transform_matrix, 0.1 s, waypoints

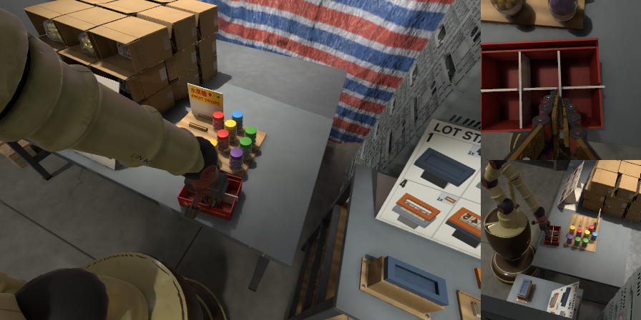R 396 0 53, 25 7 -96, 28 -96 0, 2. Base. Camera 136 -225 632, 57 33 -76, 54 -84 4
matrix: 0.927 0.278 0.252 0.396 0.268 -0.961 0.072 0.000 0.262 0.001 -0.965 0.053; gripper: 0.002
base: 0.000 0.000 0.000

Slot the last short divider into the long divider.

matrix: 0.922 0.293 0.253 0.396 0.282 -0.956 0.077 0.000 0.264 0.001 -0.964 0.053; gripper: 0.012
base: 0.001 0.000 0.001
